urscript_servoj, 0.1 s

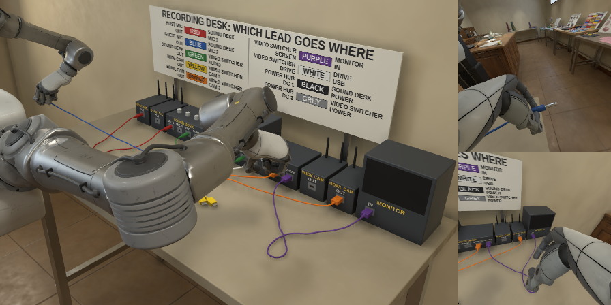R joints 124 119 -120 122 -105 55 -100, 500 -443 1092, 27 33 -91, 77 -64 0, 10, tips 17 32 122, 18 69 124, 7 47 80, -11 43 71. L joints 100 77 -128 73 -71 104 19, 480 582 992, -7 42 -91, 99 16 0, 1, tips 18 -39 122, 19 -63 123, 7 -49 68, -11 -47 60. Torso joints 700. Base. Camera -236 -1012 1609, 65 61 -45, 68 -73 0
servoj([2.1707, 2.0747, -2.0889, 2.1309, -1.8368, 0.9634, -1.7385]) # right
rq_move(230) # right
set_thumb([0.017, 0.032, 0.122]) # right
set_index([0.018, 0.069, 0.124]) # right
set_middle([0.007, 0.047, 0.080]) # right
set_ring([-0.011, 0.043, 0.071]) # right
servoj([1.7406, 1.3457, -2.2322, 1.2674, -1.2362, 1.8108, 0.3252]) # left
rq_move(253) # left
set_thumb([0.018, -0.039, 0.122]) # left
set_index([0.019, -0.063, 0.123]) # left
set_middle([0.007, -0.049, 0.068]) # left
set_ring([-0.011, -0.047, 0.060]) # left
set_torso([0.700])
set_base([0.000, 0.000, 0.0000])

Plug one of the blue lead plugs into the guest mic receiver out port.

servoj([2.1712, 2.0744, -2.0884, 2.1312, -1.8366, 0.9644, -1.7380]) # right
rq_move(231) # right
set_ring([-0.011, 0.043, 0.072]) # right
servoj([1.7877, 1.3522, -2.2261, 1.2393, -1.2463, 1.8738, 0.2944]) # left
rq_move(255) # left
set_thumb([0.017, -0.048, 0.119]) # left
set_index([0.021, -0.054, 0.119]) # left
set_middle([0.007, -0.049, 0.067]) # left
set_ring([-0.011, -0.046, 0.060]) # left
